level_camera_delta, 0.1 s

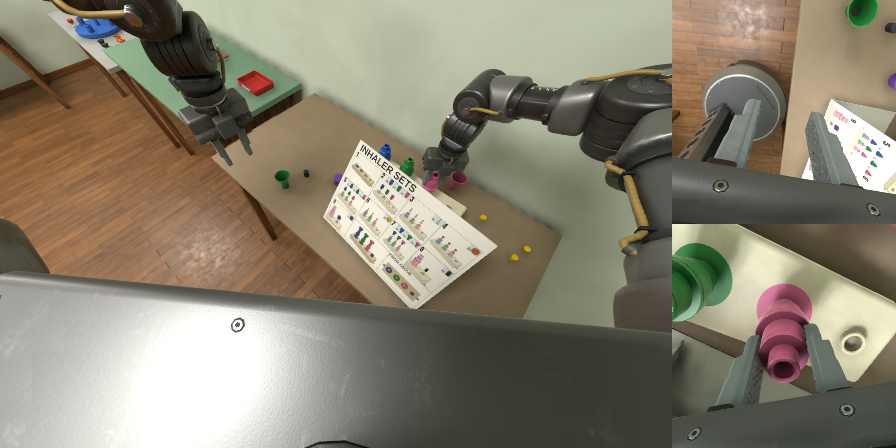R 313 572 469, 1 100 1, 100 0 -10, 35. L -221 369 379, 0 100 1, 77 -1 64, 40. Camera 1541, 0 88 48, 100 0 0

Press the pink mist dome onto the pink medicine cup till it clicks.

R501509499499500501489 L501501504500500500500
